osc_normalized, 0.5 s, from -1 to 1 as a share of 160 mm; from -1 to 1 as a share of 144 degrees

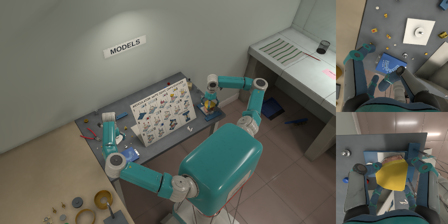R 400 -392 75, -3 -1 -100, -56 83 1, 71, tips 0 -37 123, 48 0 123, 0 47 123, -37 0 123. L 571 286 116, 0 0 -100, 90 -44 0, 20, tips 0 -23 83, 53 0 123, 0 -56 123, -53 0 123. Base. Camera -296 696 1474, 46 -45 -77, -69 -72 2

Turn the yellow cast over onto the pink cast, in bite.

[0.002, 0.003, -0.018, 0.000, 0.000, 0.000, 0.11, 0.000, -0.025, 0.009, 0.033, 0.006, 0.006, 0.012, 0.032, 0.005, -0.029, 0.000, 0.011, 0.000, 0.000, 0.000, 0.000, 0.000, 0.000, 0.67, 0.000, -0.001, -0.005, 0.000, 0.000, 0.000, 0.000, 0.000, 0.000, 0.000, 0.000, 0.000, 0.000, 0.000, 0.000]
